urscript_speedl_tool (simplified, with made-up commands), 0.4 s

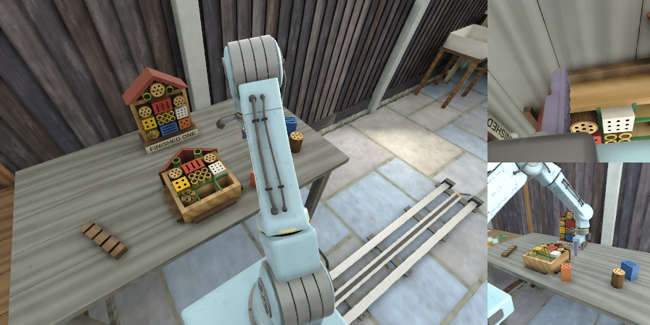R 5 590 671, 0 100 0, 53 0 -85, 72. Base. Camera 716, 0 74 67, 100 0 0

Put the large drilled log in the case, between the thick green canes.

speedl(in_tool([0.259, 0.038, 0.003, 0.00, 0.00, 0.00]), a=5)
rq_move(0)
set_base([0.000, 0.000, 0.000])
